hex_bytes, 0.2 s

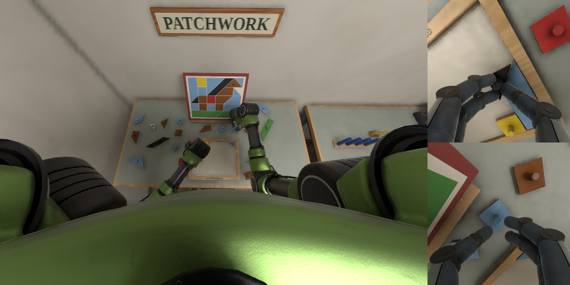R 141 821 427, 8 99 -9, 68 -12 -73, 15, tips 0 -17 145, 12 16 147, -12 15 147. L -96 826 230, 9 99 -8, -77 12 63, 2, tips 0 10 145, 12 -13 147, -12 -6 145. Base. Head -2 69. Camera 1674, 0 93 36, 100 0 0

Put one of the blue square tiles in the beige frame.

8087EB867800800800E0580080080080080080080080080080580A8268027FE7E4FFF800800800800800800800800800800800800800800
